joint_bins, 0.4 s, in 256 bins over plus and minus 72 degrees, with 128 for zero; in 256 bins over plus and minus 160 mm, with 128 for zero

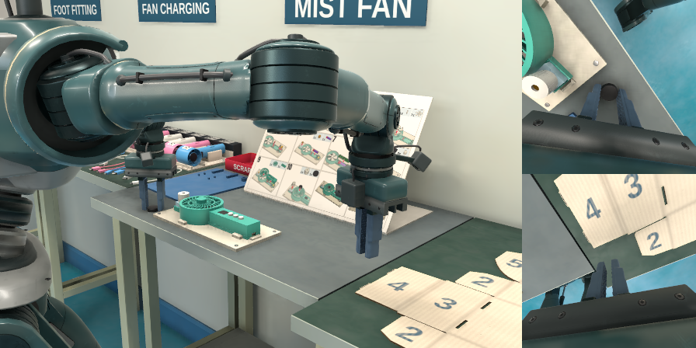R joints 106 64 -118 104 -86 76 -144, 439 -339 98, 0 0 -100, 3 -100 0, 10. L joints 94 69 -125 134 -111 67 -59, 294 265 15, 0 0 -100, -80 60 0, 27. Torso joints 372. Base. Camera -109 -980 452, 47 84 -27, 87 -49 0

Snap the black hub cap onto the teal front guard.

128 128 128 128 128 128 128 24 137 129 136 132 141 138 127 0 128 128 128 128
